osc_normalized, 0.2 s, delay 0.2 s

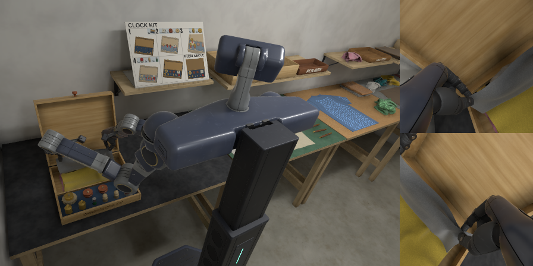R 525 249 118, 7 3 -100, 94 34 7, 0, tips 16 38 123, 16 55 124, 7 45 63, -10 43 56, -22 42 51. L 523 457 121, 7 0 -100, -99 7 -7, 0, tips 15 -44 125, 16 -58 126, 7 -45 63, -10 -42 56, -22 -42 51. Base. Camera -476 520 996, 64 -50 -59, -52 -84 15

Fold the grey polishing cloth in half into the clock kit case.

[-0.065, 0.000, -0.062, -0.004, 0.016, 0.005, 1.00, 0.000, 0.000, 0.000, 0.000, 0.000, 0.000, 0.000, 0.000, 0.000, 0.000, 0.000, 0.000, 0.000, 0.000, 0.000, -0.066, -0.001, -0.064, 0.004, 0.012, 0.000, 1.00, 0.000, 0.000, 0.000, 0.000, 0.000, 0.000, 0.000, 0.000, 0.000, 0.000, 0.000, 0.000, 0.000, 0.000, 0.000, 0.000, 0.000, 0.000]
